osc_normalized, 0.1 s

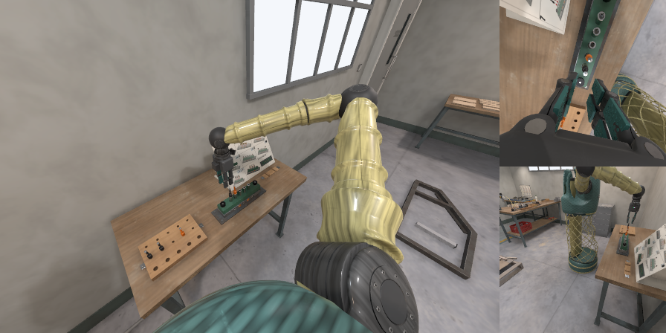R 613 -344 1045, 0 0 -100, -100 -2 0, 28. Base. Camera 114 -57 1608, 57 -51 -64, -66 -75 0

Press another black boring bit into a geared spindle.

[0.003, 0.146, -0.034, 0.000, 0.000, 0.000, 0.50, 0.000, 0.000, 0.000]
